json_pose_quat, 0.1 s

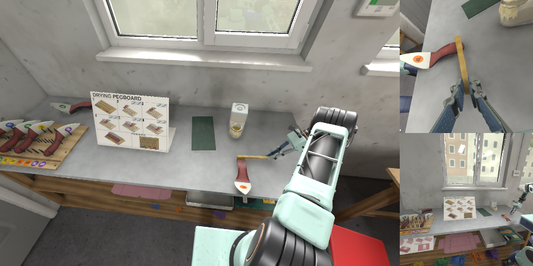R 504 -178 38, -19 68 -71, 98 5 -21, 13. Base. Head 6 49. Camera -2 143 762, 66 7 -75, 10 -99 0
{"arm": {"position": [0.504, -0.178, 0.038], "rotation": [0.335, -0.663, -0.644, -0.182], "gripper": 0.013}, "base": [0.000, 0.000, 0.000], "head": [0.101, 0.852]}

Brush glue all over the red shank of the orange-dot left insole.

{"arm": {"position": [0.503, -0.196, 0.038], "gripper": 0.010}, "head": [0.098, 0.850]}
